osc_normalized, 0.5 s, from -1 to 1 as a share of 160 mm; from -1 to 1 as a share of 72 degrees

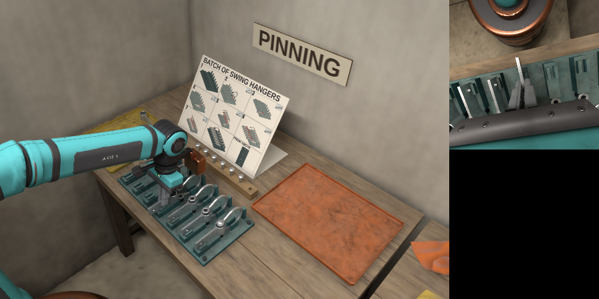R 506 90 61, -20 -4 -98, -17 99 0, 5. Base. Camera 258 -609 900, 42 62 -66, 83 -56 0

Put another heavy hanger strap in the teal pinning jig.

[0.128, 0.025, -0.013, 0.000, 0.000, 0.000, 0.99, 0.000, 0.000, 0.000]
